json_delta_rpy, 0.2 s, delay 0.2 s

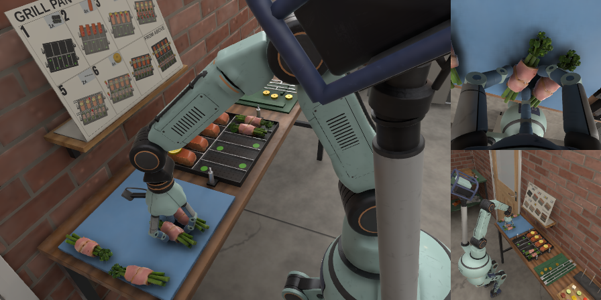R 397 123 37, 0 0 -100, -26 -97 0, 46, tips 0 -33 147, 26 15 148, -26 15 148. Base. Camera 24 550 692, 34 -71 -62, -93 -36 -10

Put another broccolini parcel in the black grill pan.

{"arm": {"position": {"x": 0.0, "y": 0.0, "z": 3.5}, "grip": 0.18, "thumb": {"thumb_x": 0.0, "thumb_y": 2.6, "thumb_z": 0.2}, "index": {"index_x": -2.2, "index_y": -1.1, "index_z": -0.5}, "middle": {"middle_x": 1.7, "middle_y": -1.6, "middle_z": -0.5}}}
